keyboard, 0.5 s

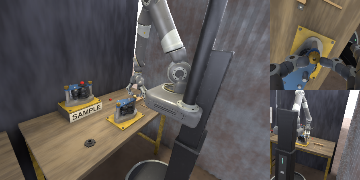R 41 419 915, 0 100 0, 95 0 -33, 21, tips 0 -25 158, 30 95 177, 0 20 160, -30 95 176. Base. Camera 589, 3 37 93, 100 -9 0

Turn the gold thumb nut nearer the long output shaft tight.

> e10 z3 thumb 0 -8 2 middle 0 10 4
